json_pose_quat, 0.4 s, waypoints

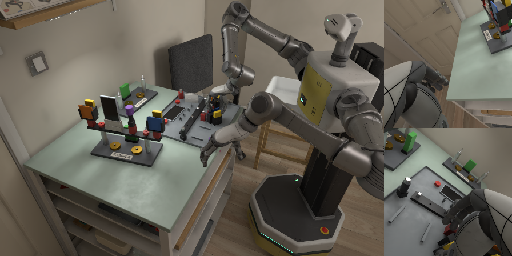R 535 -96 127, 0 -1 -100, 83 -56 1, 44, tips 14 21 134, 26 81 135, 7 81 135, -11 44 71. L 604 341 233, 0 0 -100, -100 0 0, 104, tips 9 10 133, 25 -112 135, 6 -113 135, -11 -113 131. Base. Camera 785 998 872, -9 -79 -61, -99 12 0
{"right": {"position": [0.535, -0.096, 0.127], "rotation": [0.004, 0.882, 0.471, -0.001], "gripper": 0.044, "thumb": [0.014, 0.021, 0.134], "index": [0.026, 0.081, 0.135], "middle": [0.007, 0.081, 0.135], "ring": [-0.011, 0.044, 0.071]}, "left": {"position": [0.604, 0.341, 0.233], "rotation": [0.001, 0.707, -0.707, -0.001], "gripper": 0.104, "thumb": [0.009, 0.010, 0.133], "index": [0.025, -0.112, 0.135], "middle": [0.006, -0.113, 0.135], "ring": [-0.011, -0.113, 0.131]}, "base": [0.000, 0.000, 0.000]}

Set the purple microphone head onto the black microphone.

{"right": {"position": [0.551, -0.051, 0.108], "rotation": [0.000, 0.719, 0.695, 0.002], "gripper": 0.045, "thumb": [0.014, 0.020, 0.134], "middle": [0.007, 0.080, 0.135], "ring": [-0.011, 0.043, 0.070]}, "left": {"position": [0.604, 0.340, 0.232], "rotation": [0.000, 0.707, -0.707, -0.001]}}
